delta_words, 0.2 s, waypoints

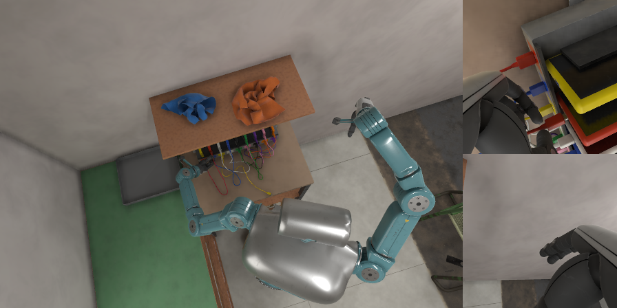R 344 999 464, 0 100 0, 39 0 92, 96, tips 15 -12 123, 21 106 124, 4 106 125. L -233 1561 530, 77 1 64, -1 -100 3, 4, tips 18 -33 107, 18 -60 108, 6 -44 65. Base. Camera 1653, -9 94 33, 100 9 0

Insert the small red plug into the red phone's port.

R right 1 down 1 tipaway 0 L right 2 near 2 tipnear 1 cw 2 close 4t500494499i501505500m500500509 B500500500
